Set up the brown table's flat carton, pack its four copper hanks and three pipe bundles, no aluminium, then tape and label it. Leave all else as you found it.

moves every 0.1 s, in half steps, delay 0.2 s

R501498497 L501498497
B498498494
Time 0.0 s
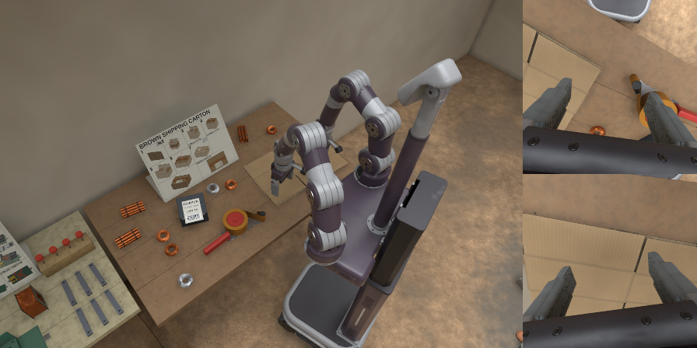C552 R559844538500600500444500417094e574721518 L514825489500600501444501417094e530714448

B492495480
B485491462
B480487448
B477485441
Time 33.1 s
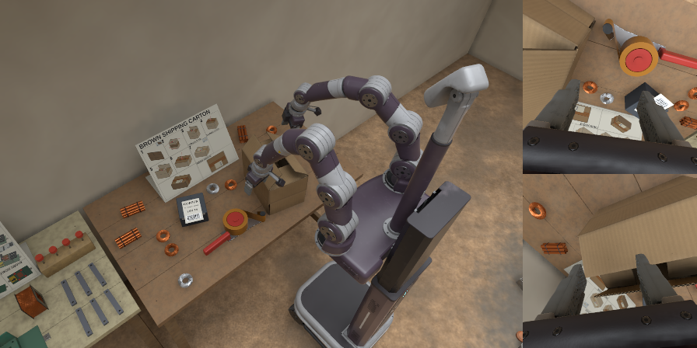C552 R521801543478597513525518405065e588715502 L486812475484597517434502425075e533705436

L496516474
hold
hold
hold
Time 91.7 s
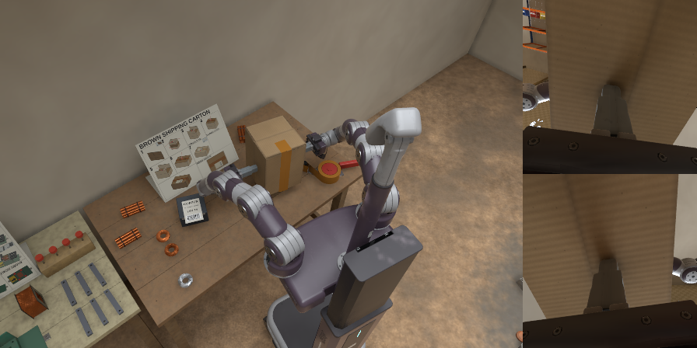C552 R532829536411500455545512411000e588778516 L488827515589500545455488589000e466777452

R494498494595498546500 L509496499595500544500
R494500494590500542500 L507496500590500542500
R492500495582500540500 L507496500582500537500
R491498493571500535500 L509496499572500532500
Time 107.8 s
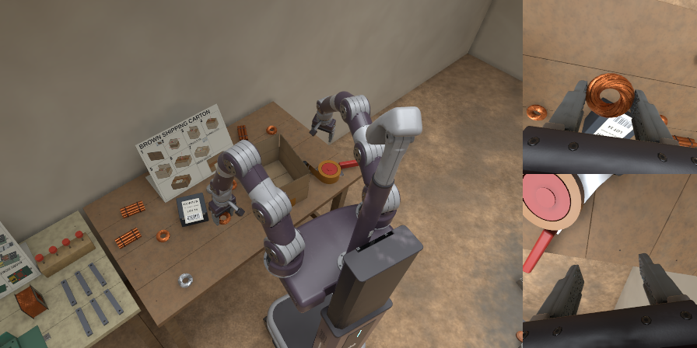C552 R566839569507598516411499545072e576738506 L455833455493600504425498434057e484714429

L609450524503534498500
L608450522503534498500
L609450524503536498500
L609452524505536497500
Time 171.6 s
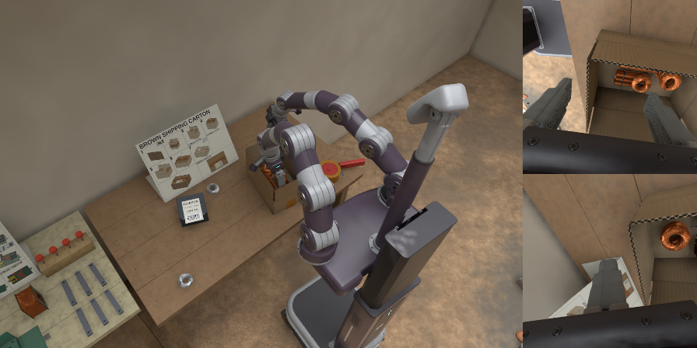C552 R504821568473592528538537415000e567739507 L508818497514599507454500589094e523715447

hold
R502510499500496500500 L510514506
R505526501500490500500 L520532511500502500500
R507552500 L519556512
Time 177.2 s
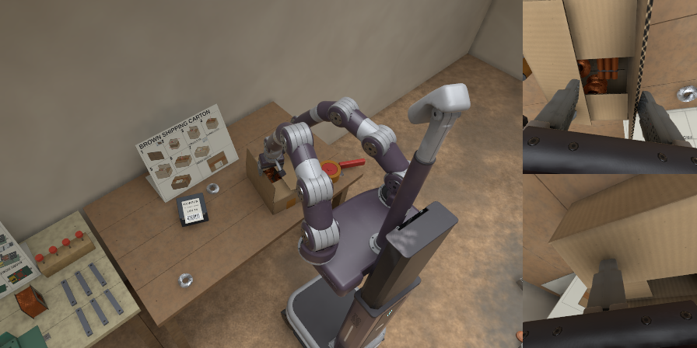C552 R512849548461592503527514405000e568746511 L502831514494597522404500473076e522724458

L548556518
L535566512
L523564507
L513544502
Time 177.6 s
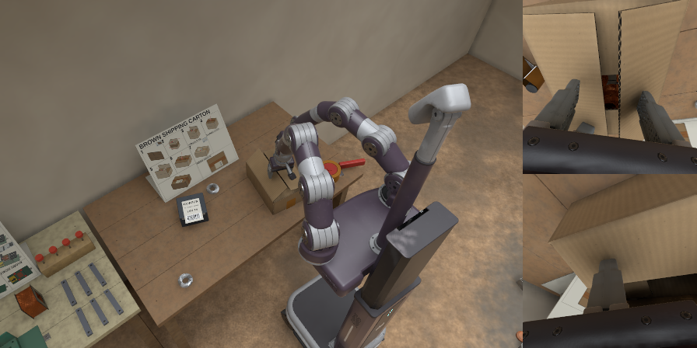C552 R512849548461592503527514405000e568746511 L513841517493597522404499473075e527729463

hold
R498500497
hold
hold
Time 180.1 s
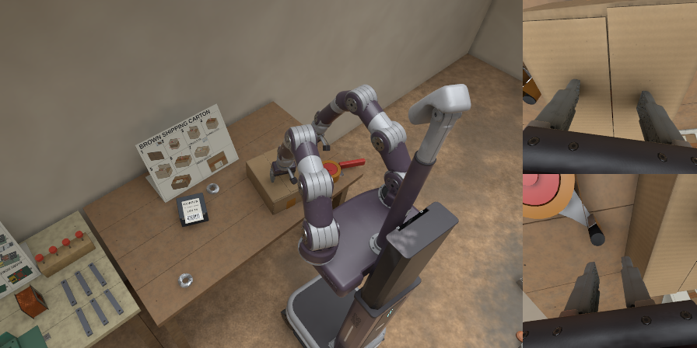C552 R546847552475597505424484437031e582734514 L515849518494597522404500474075e527735468

R554506501487566494505
R553508499487564494500
R553508499488566495505
R551506500490566494500
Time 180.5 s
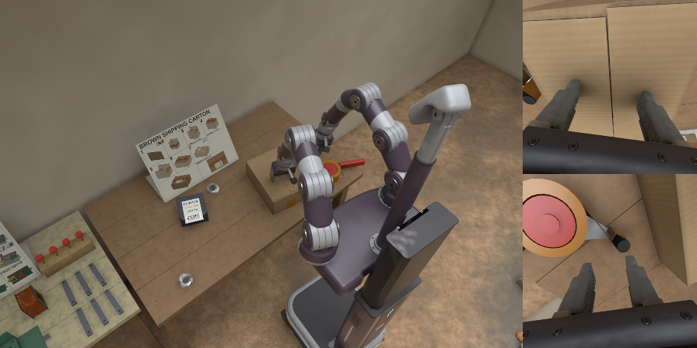C552 R557848552482598506403483482041e586732516 L515849518494597522404500474075e527735468

R551506500490566494505
R550506498490564494500
R552506497491566493505
R552506497491566493500
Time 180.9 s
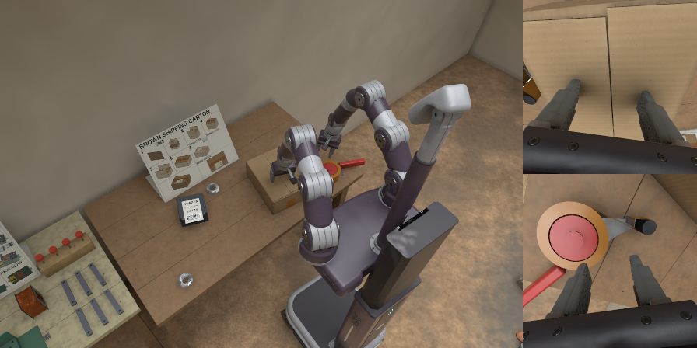C552 R567850552487599505404486525051e590731518 L515849518494597522404500474075e527735468

R550506498491566493504
R551506500493566492500
R551506500494566494505
R550506498494566494500
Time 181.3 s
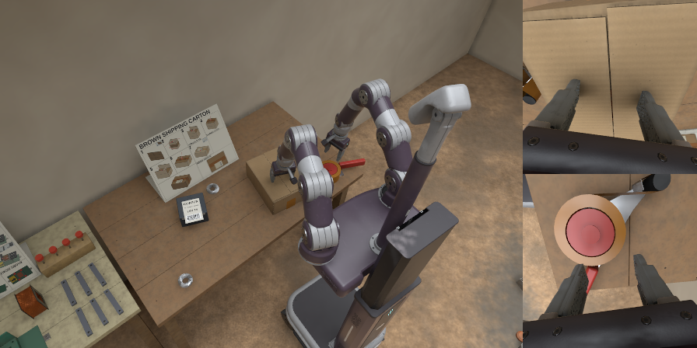C552 R579851552494600503432494573060e594731520 L515849518494597522404500474075e527735468

R547506498496562493500
R528504497497538495500
R511500498499514498500
hold
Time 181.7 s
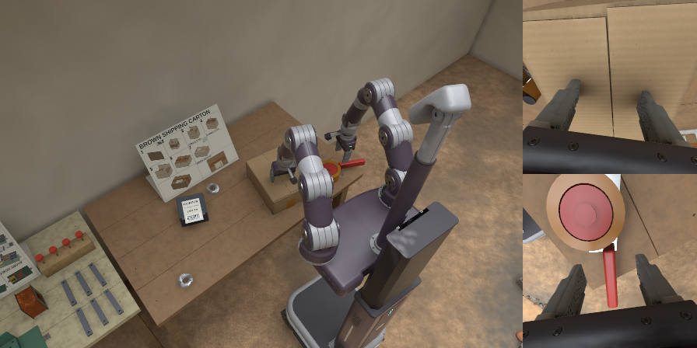C552 R588853552498600500468499595065e599732522 L515849518494597522404500474075e527735468

hold
hold
hold
hold
R497500499
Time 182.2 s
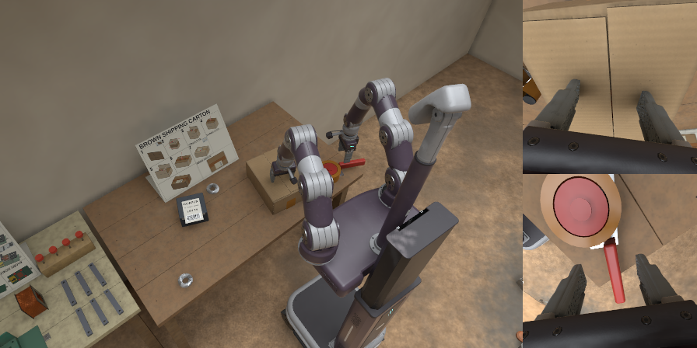C552 R591853551500600500479500598065e599732522 L515849518494597522404500474075e527735468

hold
R499498498
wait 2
R505534501500502500500
R508570505
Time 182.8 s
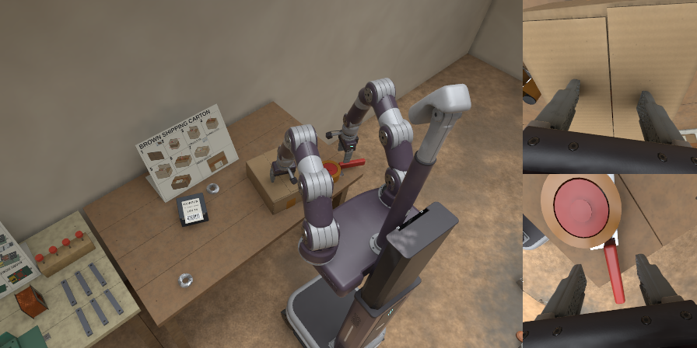C552 R591853551500600500479500598065e599732522 L515849518494597522404500474075e527735468

R506580503500502500500
R503574501
R502562499
R500550500
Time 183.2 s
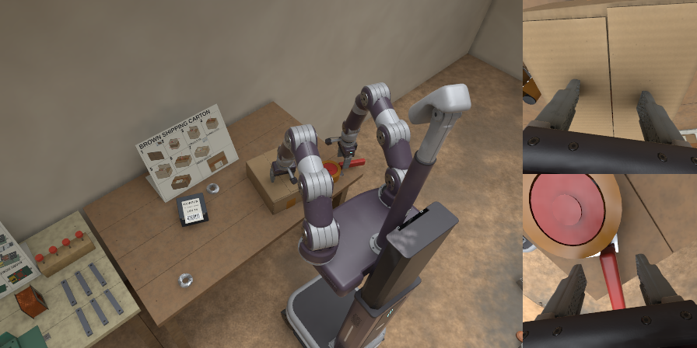C552 R592866552500600499480501598065e598741527 L515849518494597522404500474075e527735468

R500528500
hold
hold
R501498497502500499460
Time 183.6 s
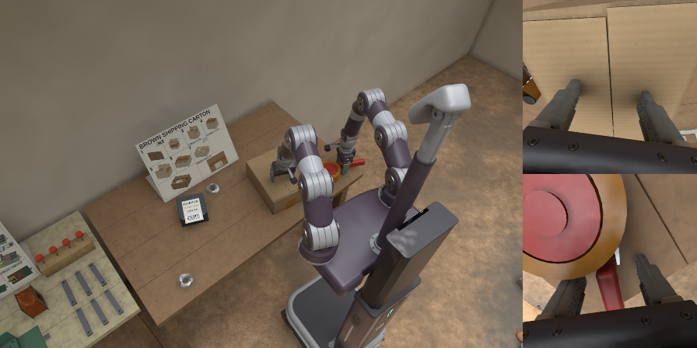C552 R592875552500600499480501598065e597751531 L515849518494597522404500474075e527735468

R499500498502500499460
R500500500500500500471
hold
R500494500
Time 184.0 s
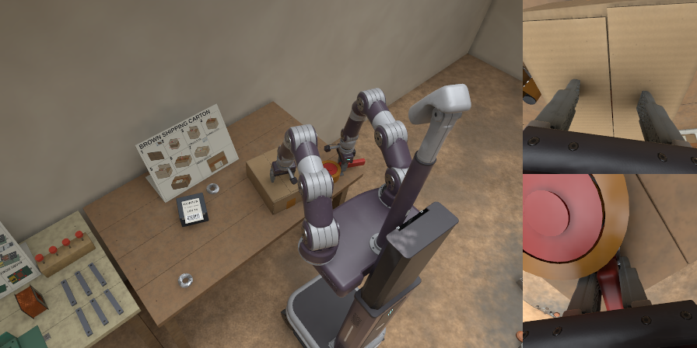C552 R592875552500600500480500598026e597751531 L515849518494597522404500474075e527735468

R499466498
R499432498
R499416498
R499420498
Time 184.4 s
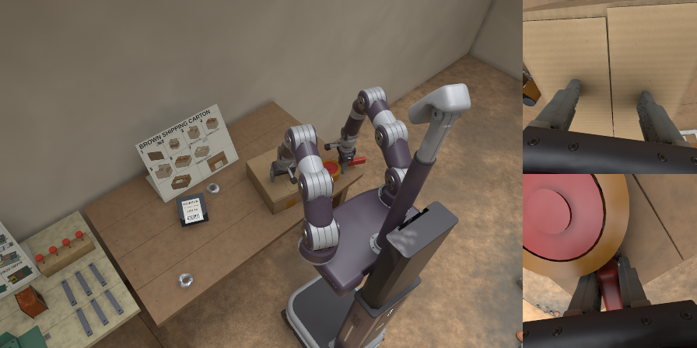C552 R592871552501600501480500598026e597748530 L515849518494597522404500474075e527735468

R499448498
R500476500
hold
hold
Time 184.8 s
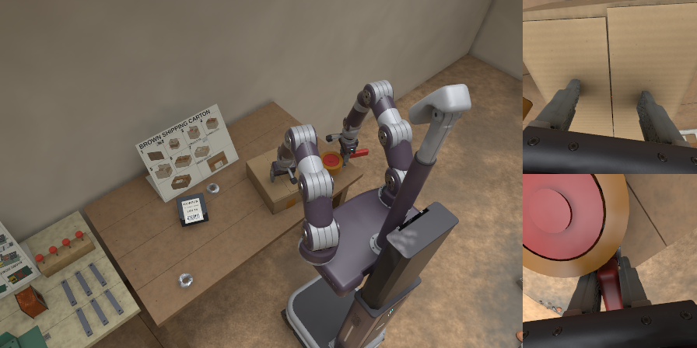C552 R592858552501600500480500598026e599736525 L515849518494597522404500474075e527735468

R476474535521484508500
R452448572543468514500
R441432586552464513500
R443426585554464512500
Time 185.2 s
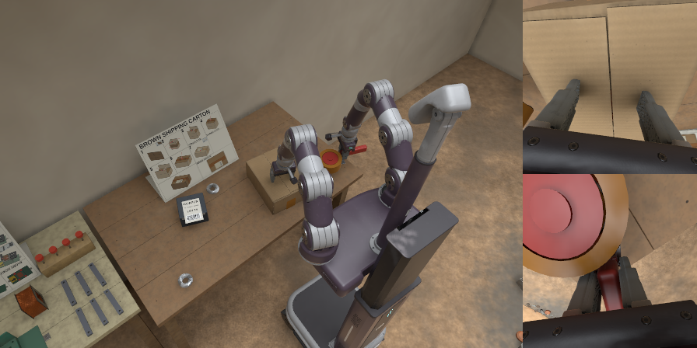C552 R589855557497599511473489596026e599735523 L515849518494597522404500474075e527735468

R440416587557464510500
R430412583558468508500
R431408580557470506500
R433402579559470505500
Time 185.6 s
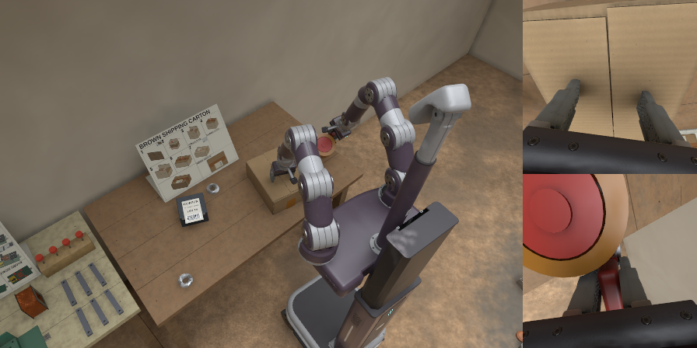C552 R577839576483587547452451573026e598728518 L515849518494597522404500474075e527735468

R433400576559472502500
R431400573559476502500
R419402559557472506500
R409408542552466509500
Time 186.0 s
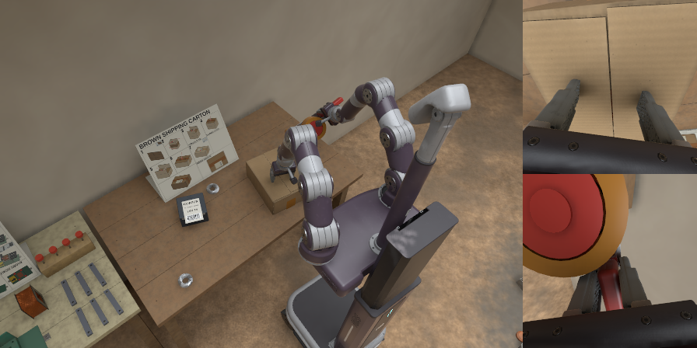C552 R563820593469560574441427535026e595726515 L515849518494597522404500474075e527735468

R395418518546458510500
R384428496541450511500
R383436478540444509500
R386444465538444505500
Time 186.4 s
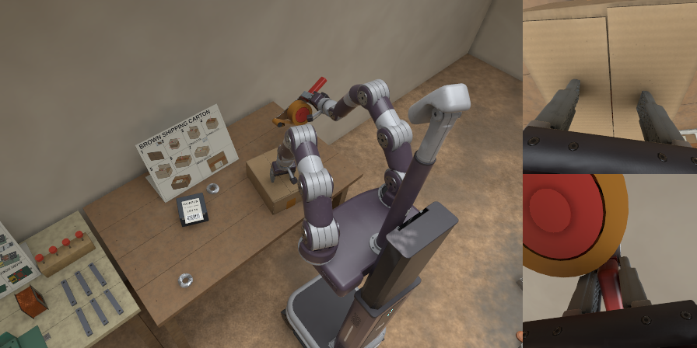C552 R542803601446530579442419491026e592729516 L515849518494597522404500474075e527735468

R396454454539444503500
R406464446540446502500
R415474439544446500500
R425482435543448498500
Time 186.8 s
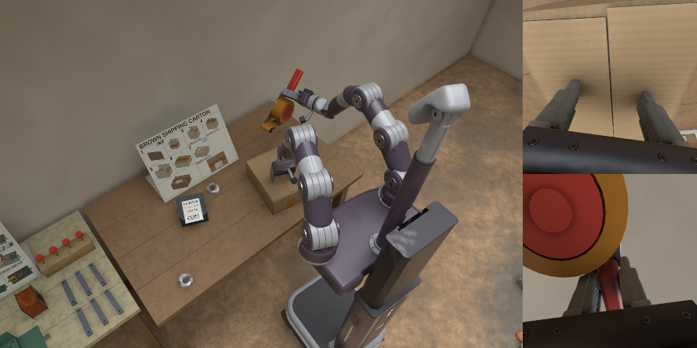C552 R518793593417508556458426448026e588735519 L515849518494597522404500474075e528735468

R434488432545448497500
R446496432547450498500
R457504430550452498500
R464510431551456500500
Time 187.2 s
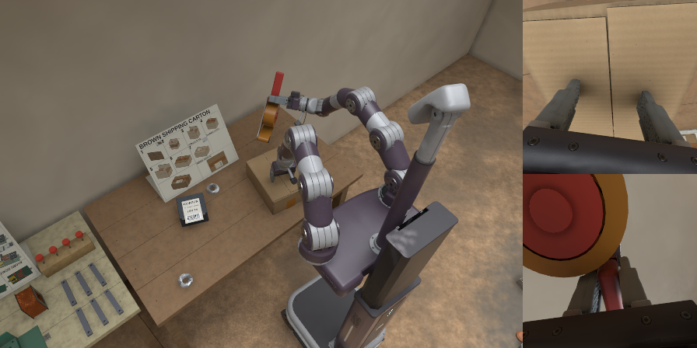C552 R503790580402497521483449416026e584742522 L515849518494597522404500474075e528735468

R472514433552458502500
R479520436553458504500
R486524441554460505500
R492528447554462505500
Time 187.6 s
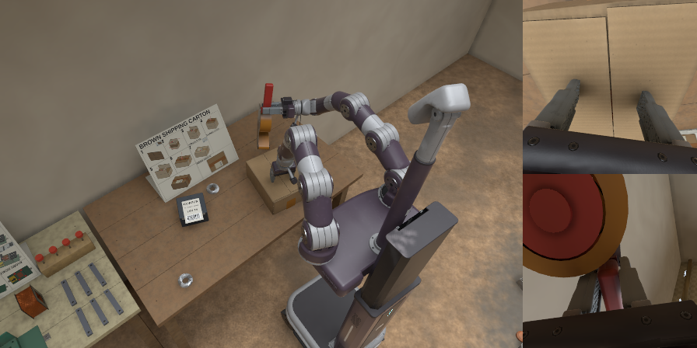C552 R496792567400496492509479403026e581751525 L515849518494597522404500474075e528735468

R497534451555462507500
R501540458552466509500
R503552473535478507500
R501564490
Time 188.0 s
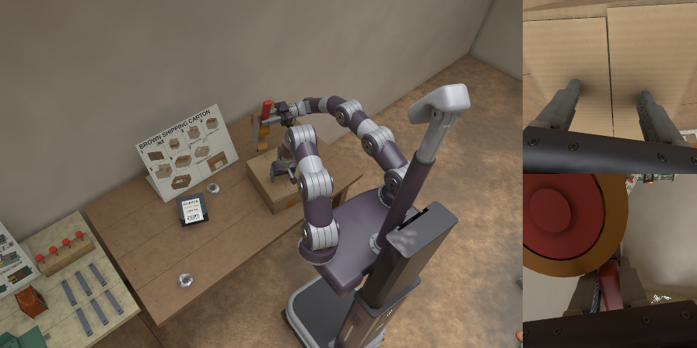C552 R494799555407501462537518409026e578762527 L515849518494597522404500474075e528735468

R501564497500500500500
R500556500495502499500
R499538503490502494500
R498522504486500492500
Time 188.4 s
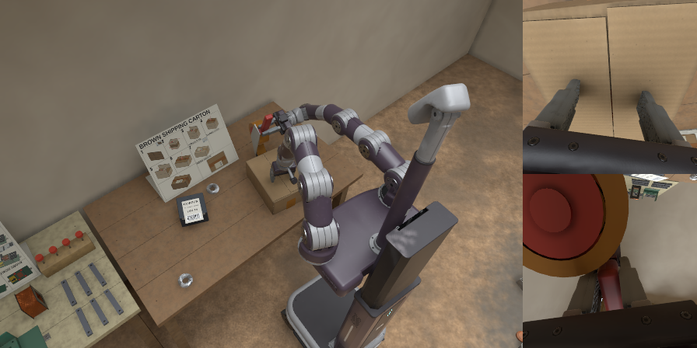C552 R494813552411505454545531417026e576774528 L515849518494597522404500474075e528735468

R499506503490500494500
hold
hold
hold
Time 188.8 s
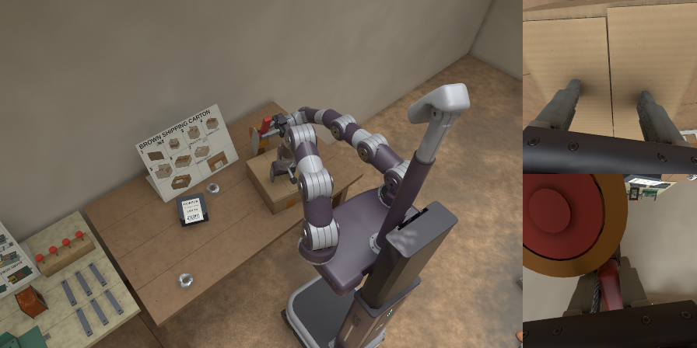C552 R493818553412505453546525415026e576782528 L515849518494597522404500474075e528735468

R501496495485500495500
R503492494479500492500
R504476491
R506458487
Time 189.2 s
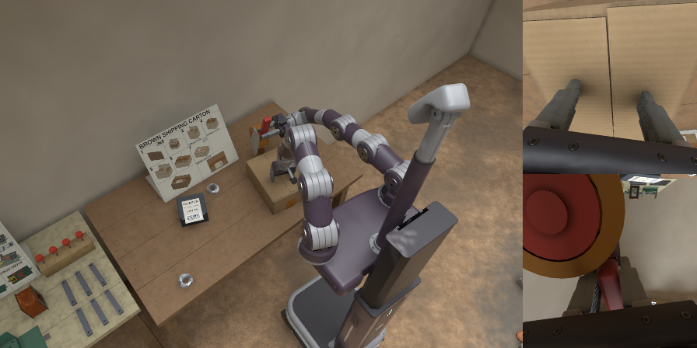C552 R493818553412504453546520414027e576782528 L515849518494597522404500474075e528735468

R508448486497498499500
R508450486500498500500
R506460487503500501500
R506472487504500502500
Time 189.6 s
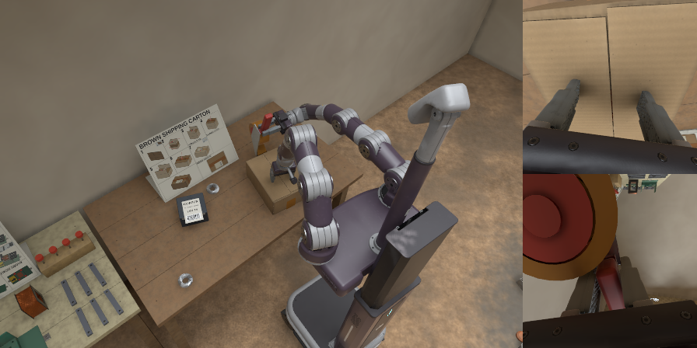C552 R494810552412504453547519414029e576774528 L515849518494597522404500474075e528735468

R506478490506500503500
R506482490508500505500
R510488482506498503500
R514496473503498501500
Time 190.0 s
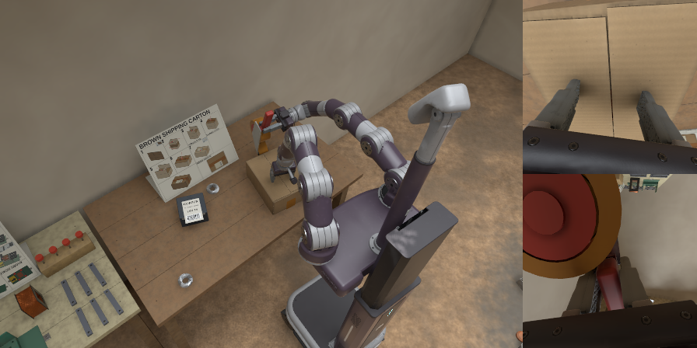C552 R495805550411504454546524414027e577765527 L515849518494597522404500474075e528735468

R517502467500500500500
R520502463
R525504455
R529504446
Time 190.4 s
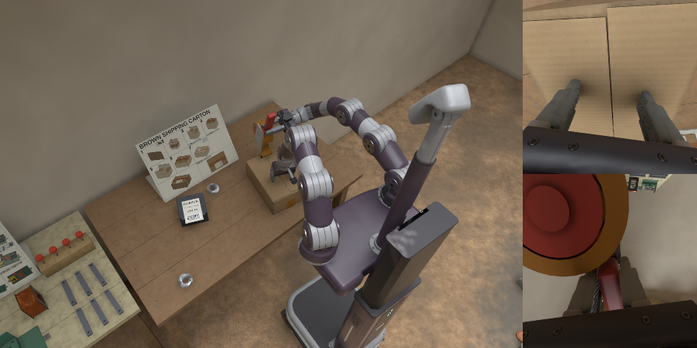C552 R497803545411503454545528415026e578759525 L515849518494597522404500474075e528735468

R531504442
R530504445
R519504466
hold
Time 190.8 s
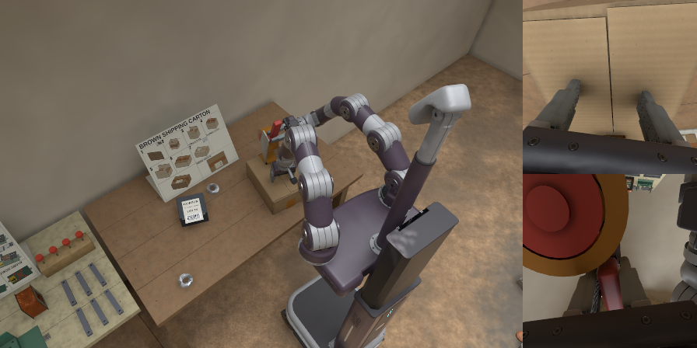C552 R504803533411503455544529415026e580750522 L515849518494597523404500474075e527735468

R501504497
hold
L500510496499500498491
L490494492501498495500
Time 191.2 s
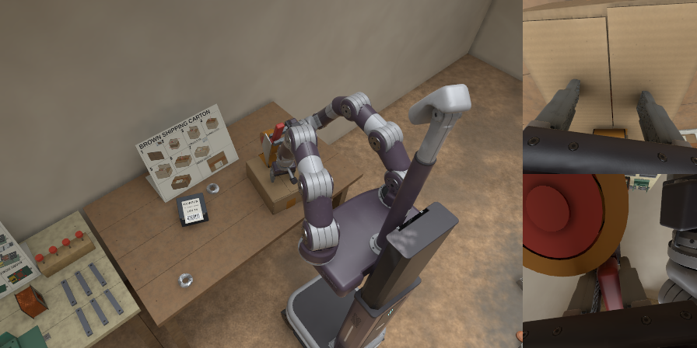C552 R506803531411503454545528415026e580747520 L515849518494597522404500474075e527735468

L476480484505494488462
L457478474509488476500
R501504495 L446488467513482467464
R511508475505500501500 L442496469517480462500
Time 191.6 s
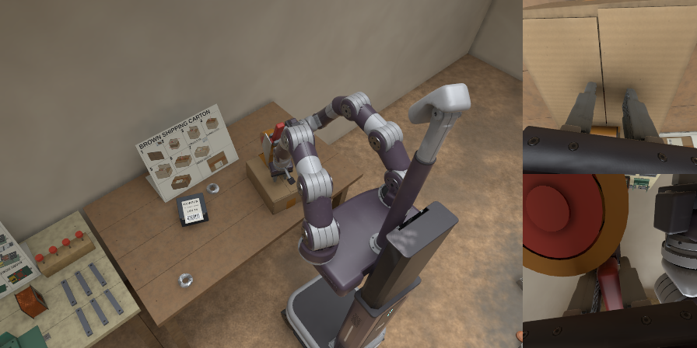C552 R506803531411503454545528415026e580747520 L513847517497597523404504472036e525734466

R525510448512500505500 L443498471518480459500
R536512430516500507500 L460508479513486471500
R537512425515500505500 L481524488
R537512429513500506500 L495522496
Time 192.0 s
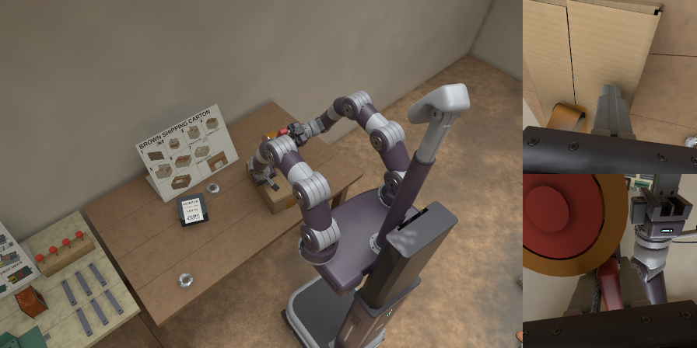C552 R509804524411503455543536417026e581744518 L499846509521591537415536461000e511737456

R537514429513498506500
R536516430513498506500
R535516429512496505500
R535516429512498505500
